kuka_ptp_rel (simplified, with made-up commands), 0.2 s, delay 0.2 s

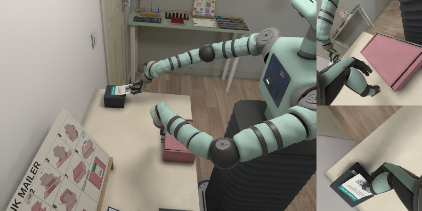R joints 53 38 -53 48 68 -45 -151, 690 -314 95, 95 9 -29, -29 -2 -96, 0, tips 13 32 105, 18 40 105, 4 42 105. L joints 65 32 -69 75 110 -73 -26, 486 50 117, 1 19 -98, 6 98 19, 39, tips 13 -14 104, 17 -65 105, 3 -65 105. Torso joints 340. Base. Camera 521 780 907, 0 -77 -64, -100 -5 6

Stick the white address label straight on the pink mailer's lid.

R: PTP_REL {A1 -3.33, A2 2.33, A3 1.36, A4 8.32, A5 -8.10, A6 -0.78, A7 8.04}
L: PTP_REL {A1 0.01, A2 -0.12, A3 0.03, A4 -0.29, A5 0.10, A6 -0.06, A7 -0.17}
L: GRIP(39.2)
